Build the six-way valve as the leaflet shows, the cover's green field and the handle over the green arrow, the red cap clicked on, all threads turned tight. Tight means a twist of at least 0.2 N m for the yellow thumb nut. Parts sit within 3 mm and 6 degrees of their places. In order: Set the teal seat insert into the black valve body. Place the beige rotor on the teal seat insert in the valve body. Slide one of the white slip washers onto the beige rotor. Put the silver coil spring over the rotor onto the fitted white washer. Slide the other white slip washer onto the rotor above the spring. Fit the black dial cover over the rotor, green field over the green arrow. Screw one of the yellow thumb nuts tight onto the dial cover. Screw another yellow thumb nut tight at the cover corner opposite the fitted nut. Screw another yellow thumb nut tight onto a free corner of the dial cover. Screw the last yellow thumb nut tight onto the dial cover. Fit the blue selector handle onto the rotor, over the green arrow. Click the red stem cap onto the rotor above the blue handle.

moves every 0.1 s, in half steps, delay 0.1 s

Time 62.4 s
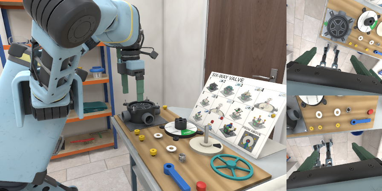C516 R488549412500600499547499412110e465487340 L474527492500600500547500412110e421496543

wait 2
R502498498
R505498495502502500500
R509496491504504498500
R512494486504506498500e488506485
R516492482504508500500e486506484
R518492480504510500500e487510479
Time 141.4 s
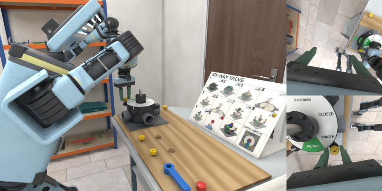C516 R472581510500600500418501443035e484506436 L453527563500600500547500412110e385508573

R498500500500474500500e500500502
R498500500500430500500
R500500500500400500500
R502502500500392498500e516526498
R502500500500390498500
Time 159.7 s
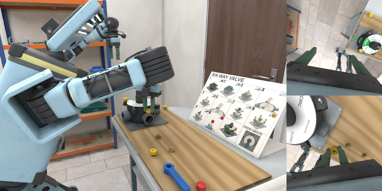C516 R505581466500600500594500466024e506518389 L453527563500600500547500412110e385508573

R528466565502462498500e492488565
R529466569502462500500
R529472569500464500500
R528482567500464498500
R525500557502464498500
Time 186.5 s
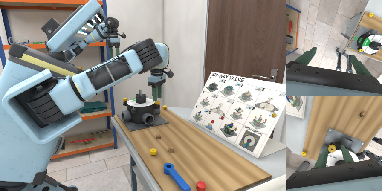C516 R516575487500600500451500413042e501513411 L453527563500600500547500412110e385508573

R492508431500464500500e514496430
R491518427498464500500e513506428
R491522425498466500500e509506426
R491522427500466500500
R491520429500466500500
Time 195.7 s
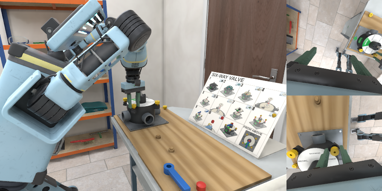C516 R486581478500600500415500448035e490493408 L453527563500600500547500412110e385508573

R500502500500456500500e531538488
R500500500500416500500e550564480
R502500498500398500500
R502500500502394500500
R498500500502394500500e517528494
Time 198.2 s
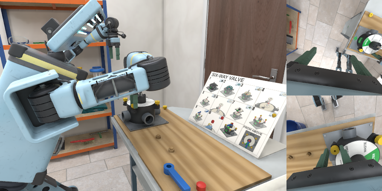C516 R485581478500600500452500588035e507526404 L453527563500600500547500412110e385508573

R498500500502394500500e502508498
R500500500500394500500
R500500500500402498500
R500502500500438500500
R500500500500478500500
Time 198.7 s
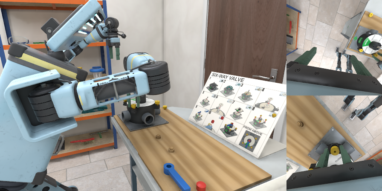C516 R485581478500600500400500510035e508530404 L453527563500600500547500412110e385508573

hold
hold
R500500500500500500465
hold
hold
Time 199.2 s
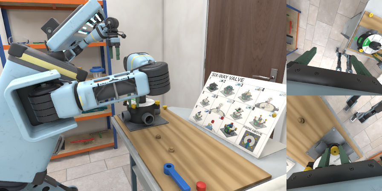C516 R485581478500600500400500508024e508530404 L453527563500600500547500412110e385508573

hold
R502500500500524500500e500488498
R502500500500568500500
R504500500500596500500
R504500500500604500500e498488498
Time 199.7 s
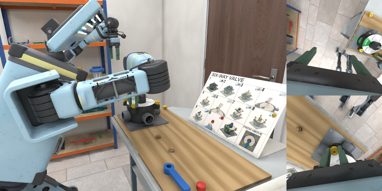C516 R485581478500600500412500548024e507528404 L453527563500600500547500412110e385508573

R504500500500608500500
R504500500500608500500e496484500
R504500500500606500500
R506500499500608502500e496482498
R506500499500608502500
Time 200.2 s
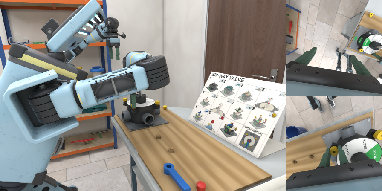C516 R485581478500600500493500600024e507524404 L453527563501600500547500412110e385508573

R506500497500608500500
R506500497498606500500e496480497
R506500497498608502500
R505500495498608502500
R505500495498606500500e494480499
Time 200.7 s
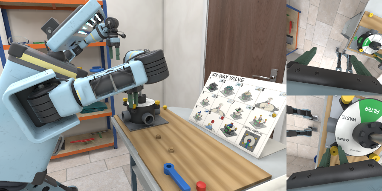C516 R485581479500600501580500560024e505520404 L453527563500600500547500412110e385508573

R503500496498608500500
R503500496498608502500
R503500496498608502500e492476499
R502500496498606502500
R502500496498606502500
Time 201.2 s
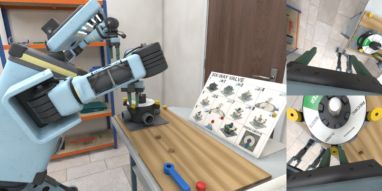C516 R485581479501600501597499475024e504515404 L453527563500600500547500412110e385508573

R502500496498608502500e492480499
R502500496498608504500
R500500496498608504500e490476499
R500500496500606502500
R500500498500606502500
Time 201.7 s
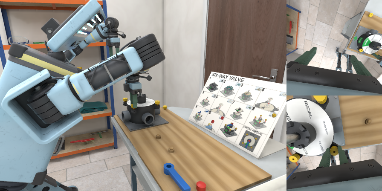C516 R485581478501600500531500405024e501510404 L453527563500600500547500412110e385508573

R500500498500608502500e486474502
R500500498500606502500
R498500500500606502500e482470504
R500500500500606502500
R500500500500580502500
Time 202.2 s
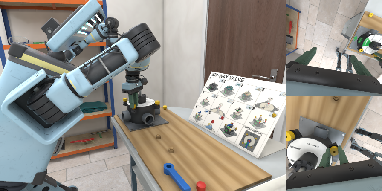C516 R485581478501600500429500430024e496501406 L453527562500600500547500412110e385508573

R500500500500538502500
hold
hold
R500500502500500502511
hold
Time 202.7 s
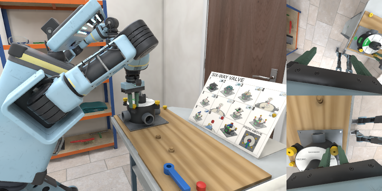C516 R485581478500600500418500443026e496500406 L453527563500600500547500412110e385508573

hold
hold
R500500498500492500500
R500500498500454500500e506508497
R500500500500416500500
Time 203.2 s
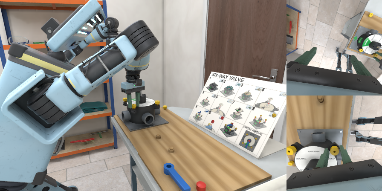C516 R485581478500600500427500431035e496501406 L453527563500600500547500412110e385508573

R500500500502398498500
R500500500502394498500e515526494
R500500500500394500500
R500500500500394500500e512524501
R500500500500394500500
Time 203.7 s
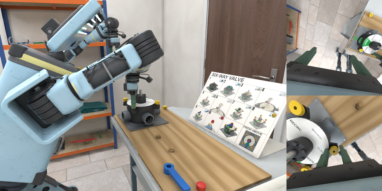C516 R485581478500600500508500400035e500507404 L453527563500600500547500412110e385508573

R500500500500394498500
R502502500500394498500e510522497
R500500500500394500500
R500500500500394500500e509520495
R500500500500394500500
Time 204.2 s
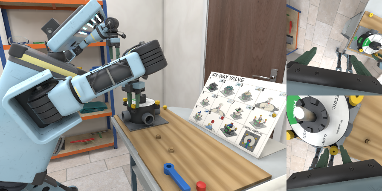C516 R485581478500600500589500453035e503514404 L453527563500600500547500412110e385508573

R500500500502394500500e506516499
R500502500502394500500
R500500500500394498500
R500500500500394498500e506518499
R500500500500394500500
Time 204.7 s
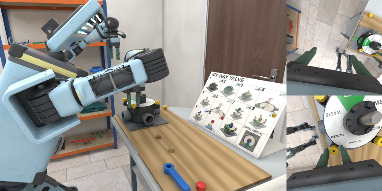C516 R485581478500600500581500559035e505520404 L453527563500600500547500412110e385508573

R500500500500394500500e504516502
R500500500502394498500
R500500500502394498500e504512498
R500500498500394500500
R500500500500394500500e502514504
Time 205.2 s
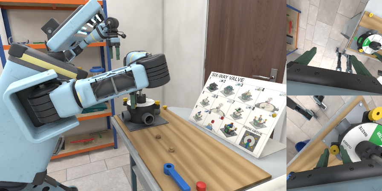C516 R485581478500600500503500600035e506524403 L453527563500600500547500412110e385508573

R500502500500394498500
R500500500502394500500e502510500
R500500500500394500500
R500500500500394498500
R500500500502394500500e502510500
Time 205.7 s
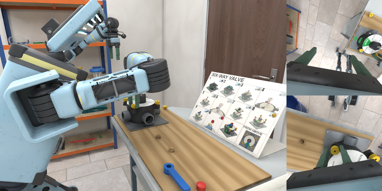C516 R485581478500600500417500556035e507528404 L453527563500600500547500412110e385508573

R500500500500400500500
R500500500500438500500
R500502500500478500500
R500500500
hold
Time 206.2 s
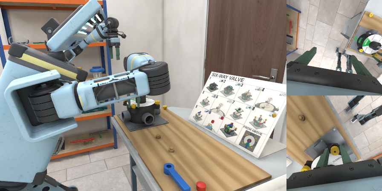C516 R485581478500600500400500501035e508530404 L453527563500600500547500412110e385508573

R500500500500502500465
hold
hold
hold
R502500500500508500500
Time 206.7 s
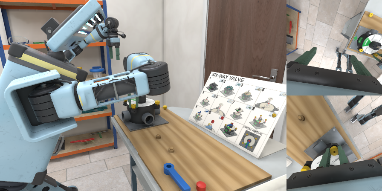C516 R485581478500600500400500502024e508530404 L453527563500600500547500412110e385508573

R502500500500544500500
R502500500500586500500e500488498
R502500500500604500500
R504500500500608500500e498488498
R504500500500608500500
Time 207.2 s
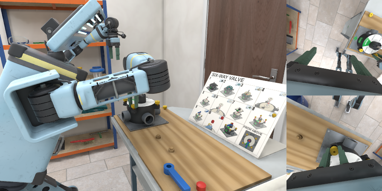C516 R485581478500600500426500568024e507528404 L453527563500600500547500412110e385508573

R504500500500608502500e496484500
R504500500498608502500
R506500499498608502500e496484500
R506500499500610500500
R506500497500610500500e496480497
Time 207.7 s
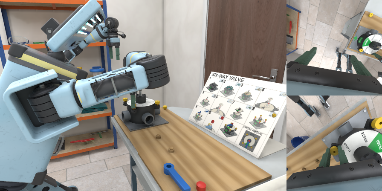C516 R485581478500600500508500600024e507525404 L453527563500600500547500412110e385508573

R506500497498608500500
R506500497498608500500
R505500495498608500500e496482497
R503500496498608502500
R503500496498610502500e494480499
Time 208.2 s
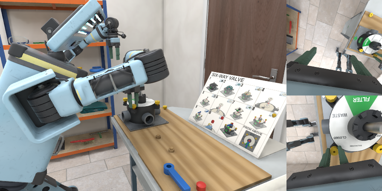C516 R485582479500600501593499537024e505519404 L453527563500600500547500412110e385508573

R503500496498610502500
R503500496498608502500e492478501
R502500496498608502500
R502500496498608502500e492478499
R502500496498608504500
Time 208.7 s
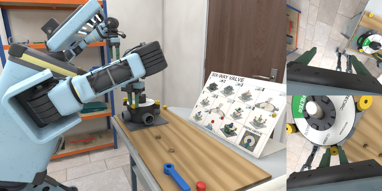C516 R485582479501600500581499441024e503513404 L453527563500600500547500412110e385508573

R500500496498608504500e490476499
R500500496500608502500
R500500496500608502500
R500500498500608502500e488476501
R500500498500608502500
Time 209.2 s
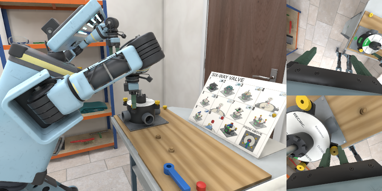C516 R486582478501600500492500400024e500507405 L453527563500600500547500412110e385508573

R500500498500608502500e484472504
R498500500500608502500
R500500500500598502500e482472504
R500500500500560502500
R500500500500522502500
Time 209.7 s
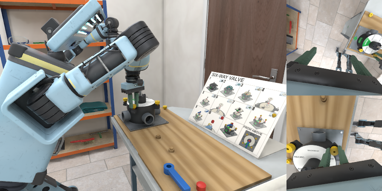C516 R485582478501600500420500440024e496501406 L453527562500600500547500412110e385508573

hold
hold
R500500502500500502511
hold
hold
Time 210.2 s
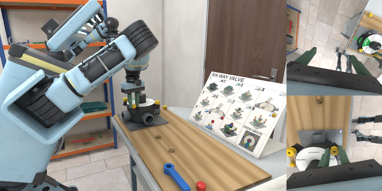C516 R485582478500600500417500444035e496500406 L453527563500600500547500412110e385508573

hold
R500500500500492500500
R500500498500454500500
R500500498500416498500
R500500500502398498500e515524494
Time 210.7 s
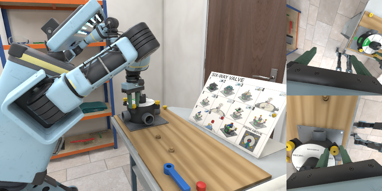C516 R485582478500600500433500426035e497502406 L453527563500600500547500412110e385508573

R500500500502394500500
R500500500500394500500e514526498
R500500500500394498500
R500500500500394498500e512524497
R500502500500394500500
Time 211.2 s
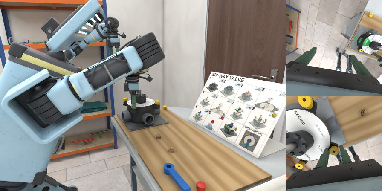C516 R485582478500600500537500407035e502510404 L453527563500600500547500412110e385508573

R500500500500394500500e510522499
R500500500500394500500
R500500500500394500500e508520499
R502500500500394498500
R502500500502394498500e506518499
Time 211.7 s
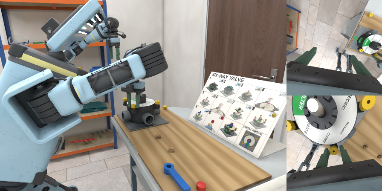C516 R485582478500600500598500481035e504517404 L453527563500600500547500412110e385508573

R500500500500394500500
R500500500500394500500e506518499
R500500500502394500500
R498502500500394498500e504514502
R500500500500394498500
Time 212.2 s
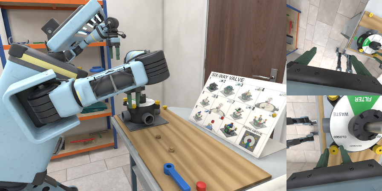C516 R485582478500600500575500566035e506521403 L453527563500600500547500412110e385508573

R500500500500394500500e504514500
R500502498500394500500
R500500500502394500500e504516500
R500500500502394500500
R500500500500394498500e502508500
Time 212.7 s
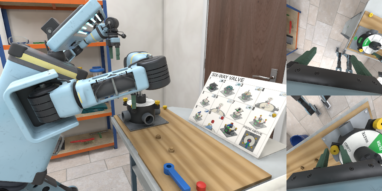C516 R485582478500600500474500597035e507526403 L453527563500600500547500412110e385508573

R500500500500394498500
R500500500502394500500
R500500500500394500500e504514498
R500500500500394500500
R500500500500400500500e500508504
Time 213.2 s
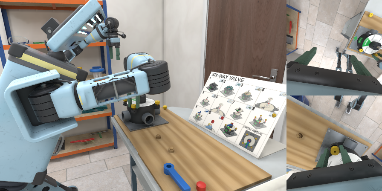C516 R485582478500600500408500539035e508529404 L453527563500600500547500412110e385508573

R500500500502438500500
hold
R500500500500498500500
hold
R500502500500500500465
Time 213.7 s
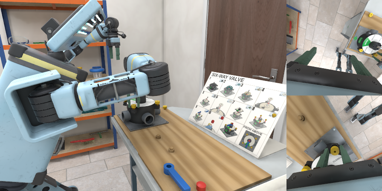C516 R485582478500600500400500502035e508530404 L453527563500600500547500412110e385508573

R500500500
R500500500
hold
R502500500500508498500
R502500500500546500500
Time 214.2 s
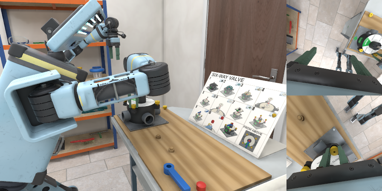C516 R485582478500600500400500503024e508530404 L453527563500600500547500412110e385508573

R502500500498586500500e498486500
R502500500498604500500
R504500500498608500500
R504500500498610500500e498484496
R504500500498610502500
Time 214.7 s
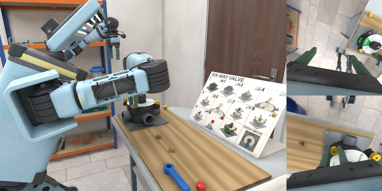C516 R485582478500600500443500582024e507527404 L453527563500600500547500412110e385508573

R504500500500610502500
R504500500500610500500e496484500
R504500498498610500500
R506500497500610500500e496480497
R506500497500608502500
